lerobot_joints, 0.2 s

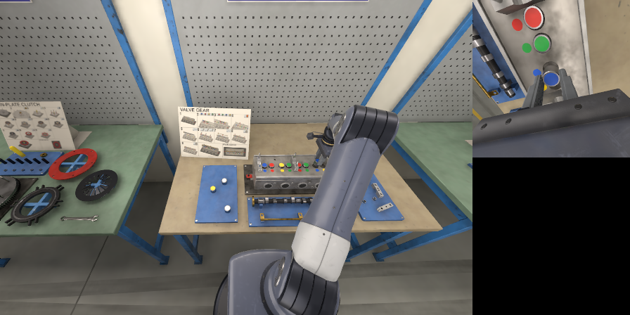R joints 26 55 60 0 65 62, 572 -254 145, -1 1 -100, 100 2 -1, 29. Torso joints 588. Base. Head 0 48. Camera 20 153 778, 67 0 -74, 0 -100 0
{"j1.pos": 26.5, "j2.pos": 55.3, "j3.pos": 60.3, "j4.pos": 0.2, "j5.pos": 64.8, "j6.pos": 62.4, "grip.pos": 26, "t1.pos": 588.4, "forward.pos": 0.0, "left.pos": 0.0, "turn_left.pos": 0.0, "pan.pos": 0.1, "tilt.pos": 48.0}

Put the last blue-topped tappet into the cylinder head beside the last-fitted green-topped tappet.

{"j1.pos": 26.5, "j2.pos": 55.4, "j3.pos": 60.6, "j4.pos": 0.2, "j5.pos": 64.4, "j6.pos": 62.3, "grip.pos": 21, "t1.pos": 588.4, "forward.pos": 0.1, "left.pos": -0.1, "turn_left.pos": 0.0, "pan.pos": 0.0, "tilt.pos": 47.9}
